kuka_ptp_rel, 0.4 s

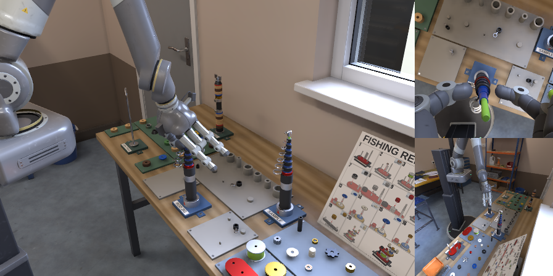R joints 23 28 -3 139 122 11 -60, 465 -160 202, 34 -3 -94, -3 -100 2, 34, tips 0 -30 158, 30 121 160, 0 27 160, -30 121 161. Torso joints 894. Base. Camera -266 -850 763, 68 57 -46, 63 -78 -4

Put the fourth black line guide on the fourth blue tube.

PTP_REL {A1 1.37, A2 -0.62, A3 1.63, A4 -0.14, A5 -0.98, A6 -1.19, A7 1.47}
GRIP(33.9)
SET_index({index_x 0.0, index_y 1.4, index_z -1.2})
